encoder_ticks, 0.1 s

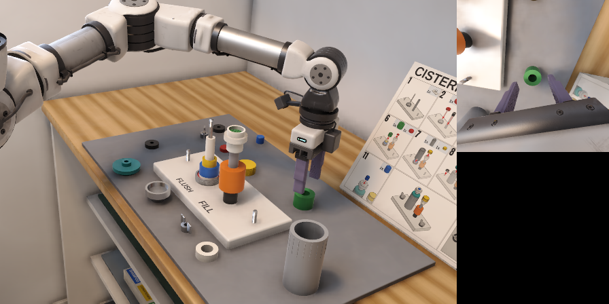R joints -30 101 97 86 78 84 11, 798 -124 68, 0 0 -100, 91 41 0, 60. Torso joints 597. Base. Camera 161 -782 595, 50 73 -47, 84 -53 7
1702,3198,3152,3031,2939,3003,2171,60,597,0,0,2048

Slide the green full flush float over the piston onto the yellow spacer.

1702,3196,3153,3031,2941,3001,2171,60,597,0,0,2048
